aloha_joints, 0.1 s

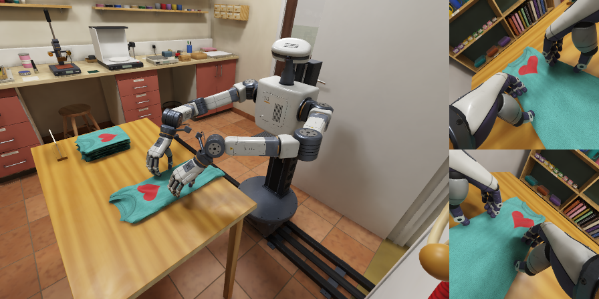R joints 76 18 -62 62 57 -65 27, 747 -66 37, 0 16 -99, 97 24 4, 46, tips 15 17 124, 21 77 125, 4 77 125, -12 78 122, -28 80 109. L joints 93 23 -95 65 79 -50 37, 740 68 37, 0 -16 -99, -97 24 -4, 46, tips 15 -16 124, 21 -78 125, 4 -77 125, -13 -78 122, -27 -80 110. Torso joints 519. Base. Camera 1053 618 625, -58 -60 -55, -75 66 5
[1.621, 0.394, -1.654, 1.133, 1.382, -0.870, 0.641, 0.48, 0.015, -0.016, 0.124, 0.021, -0.078, 0.125, 0.004, -0.077, 0.125, -0.013, -0.078, 0.122, -0.027, -0.080, 0.110, 1.334, 0.315, -1.074, 1.087, 1.002, -1.139, 0.479, 0.48, 0.015, 0.017, 0.124, 0.021, 0.077, 0.125, 0.004, 0.077, 0.125, -0.012, 0.078, 0.122, -0.028, 0.080, 0.109, 0.519, 0.000, 0.000, 0.000]

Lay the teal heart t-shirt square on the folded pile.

[1.606, 0.387, -1.655, 1.121, 1.373, -0.858, 0.640, 0.48, 0.015, -0.016, 0.124, 0.021, -0.078, 0.125, 0.004, -0.077, 0.125, -0.013, -0.078, 0.122, -0.027, -0.080, 0.110, 1.317, 0.316, -1.073, 1.088, 0.996, -1.119, 0.481, 0.48, 0.015, 0.016, 0.124, 0.021, 0.077, 0.125, 0.004, 0.077, 0.125, -0.012, 0.078, 0.122, -0.028, 0.080, 0.109, 0.519, 0.000, 0.000, 0.000]
